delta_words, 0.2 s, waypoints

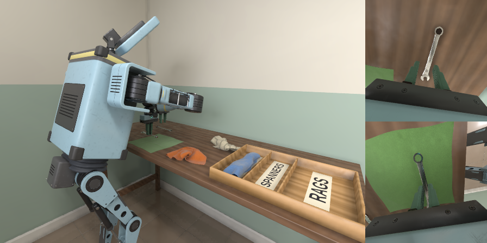R -209 333 1104, -1 100 0, -65 -1 -76, 12. L -160 335 1453, -2 100 -1, 65 2 76, 35. Base. Camera 1246, 0 22 97, 100 -2 0

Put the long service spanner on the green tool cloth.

R right 4 down 18 near 5 cw 1 close 12 L right 7 down 20 away 6 tipaway 0 B500500500
